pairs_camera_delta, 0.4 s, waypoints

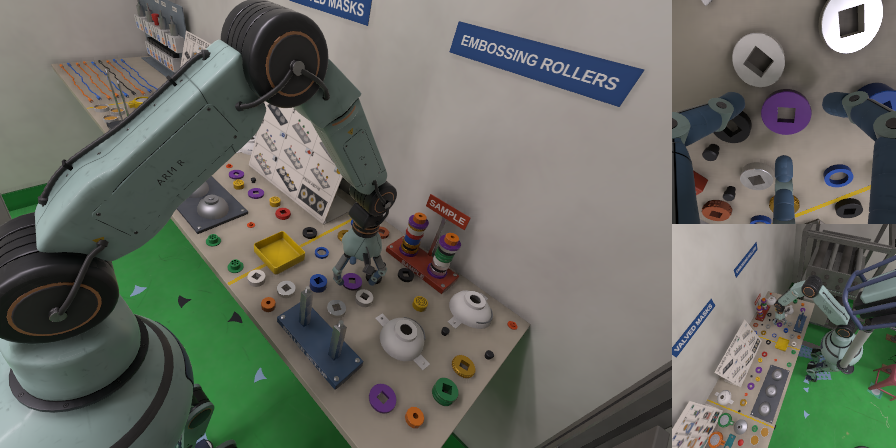R 49 125 843, -11 75 65, -90 -35 26, 73, tips 0 -45 147, 39 22 147, -39 22 147. Base. Camera 678, 11 -76 -65

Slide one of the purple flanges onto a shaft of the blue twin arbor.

position x=-5 y=+23 z=+22 grip=+1 thumb thumb_x=+0 thumb_y=+0 thumb_z=+0 index index_x=+0 index_y=+0 index_z=+0 middle middle_x=+0 middle_y=+0 middle_z=+0
